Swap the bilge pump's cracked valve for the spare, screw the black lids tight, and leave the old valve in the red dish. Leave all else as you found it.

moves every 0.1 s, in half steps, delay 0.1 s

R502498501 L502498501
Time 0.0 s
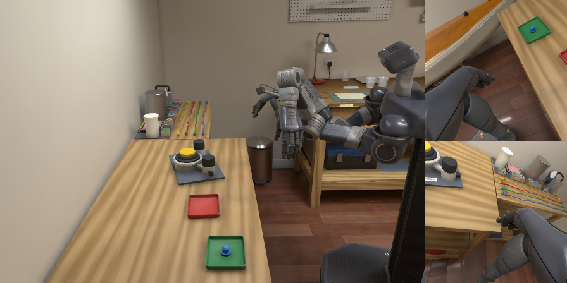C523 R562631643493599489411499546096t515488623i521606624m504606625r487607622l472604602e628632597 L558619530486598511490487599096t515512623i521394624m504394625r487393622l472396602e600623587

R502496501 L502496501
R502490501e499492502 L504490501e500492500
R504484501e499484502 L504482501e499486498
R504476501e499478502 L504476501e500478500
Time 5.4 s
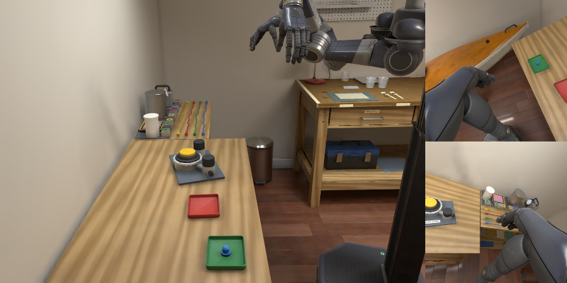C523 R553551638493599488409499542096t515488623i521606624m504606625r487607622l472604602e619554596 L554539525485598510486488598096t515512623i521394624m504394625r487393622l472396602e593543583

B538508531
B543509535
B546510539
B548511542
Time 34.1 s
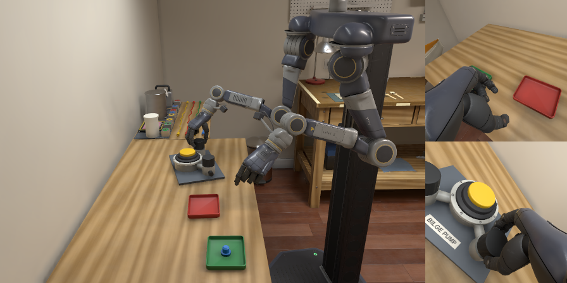C523 R482650616500600500422500437043t514517624i524576626m506575625r490541558l479541552e568617606 L522634500463588528561500579029t515484625i515423625m506457575r490460566l479461559e632617509

R504498499500384500500e396458524
R502498499500382500500r500501499
R502498499500380500500
R504498499500380500500
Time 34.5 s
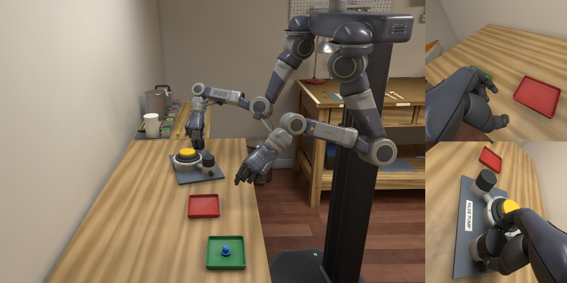C523 R482650615500600500499500400043t515517624i524575626m506574625r490542556l478541551e547607614 L522634500463589528561500579029t515484625i515423625m506457575r490460566l479461559e632616509

R504498501500382500500
R504498501500390500500
R504498501500406500500
R504498501500434500500
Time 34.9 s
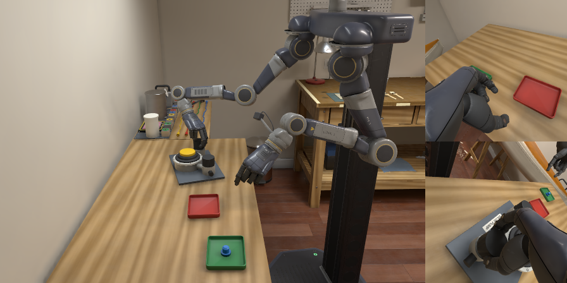C523 R482650615500600501573500431043t515517624i524575626m506574625r490542556l478541551e534595621 L522634500463588528561500579029t515484625i515423625m506457575r490460566l479461559e632616509

R503498503498468499500
hold
hold
R504498501500500500500
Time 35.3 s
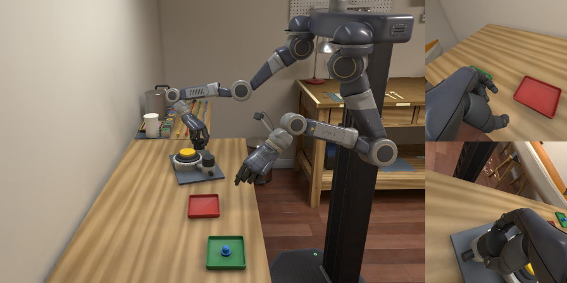C523 R482650615501600500582499443043t514517624i524575626m506575625r490542556l478541551e531592621 L522634499463588528561500579029t515484625i515423625m506457575r490460566l479461559e632616509

hold
hold
hold
R504498501499504502500t504521496i499489498m500490497
R504498501499506502500t502510499i499495499m500495499
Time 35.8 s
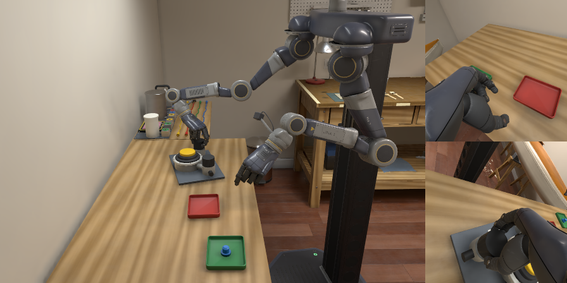C523 R482650615501600500582499443043t514517624i524575626m506575625r490542556l478541551e531592621 L522634500463588528561500579029t515484625i515423625m506457575r490460566l479461559e632616509

R504498501500516500500t500499500i500501500m500501500
R502500501500532500500t500498500i500502500m500502500
R502500501500560500500t501498500i500503500m500503500
R502500501499584502500t501497500i500504500m500503500
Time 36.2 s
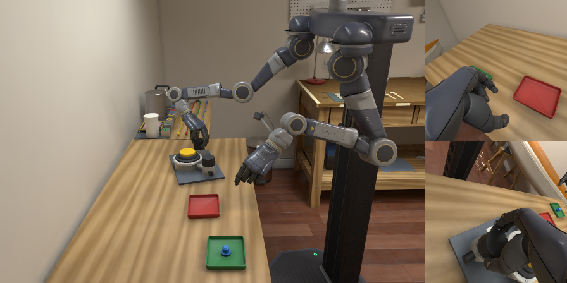C523 R482650616500600500565500424048t513514624i524578626m506578626r490542556l478541551e535597621 L522634500463588528561500579029t515484625i515423625m506457575r490460566l479461559e632616509

R502500499499602502500t501495500i500505500m500506500r500499502l500499502
R502498499500614500500t501497500r500499504l500498505
R502498501500618500500m500502500l500499504e578554457
R502500501500618500500r500499506
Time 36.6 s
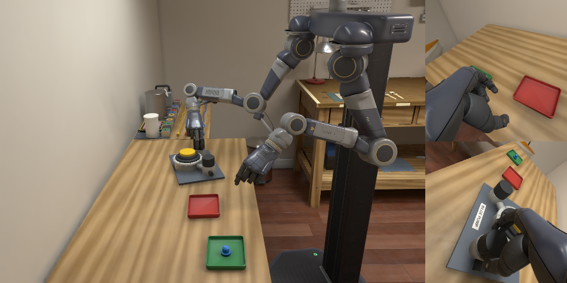C523 R482650615500600500488500401057t515511624i524583626m506583626r490541560l478540555e550609614 L522634500463589528561500579029t515484625i515423625m506457575r490460566l479461559e632617509

R504500501500618500500l500500502
R504498501500616500500r500499504
R502498501500610500500e596530483
R499498502500604500500r500500502l501500502
